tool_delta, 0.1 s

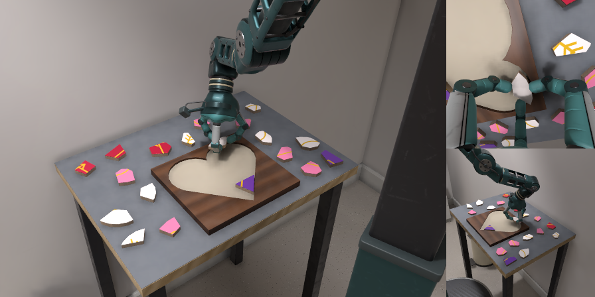R -5 700 936, 2 100 -1, 20 1 98, 32, tips 0 -25 136, 21 12 136, -21 12 136. Base. Camera 731, 0 61 80, 100 0 0

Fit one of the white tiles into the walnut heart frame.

R501501505498498500485t500501499i493495496m505497497 B500500500
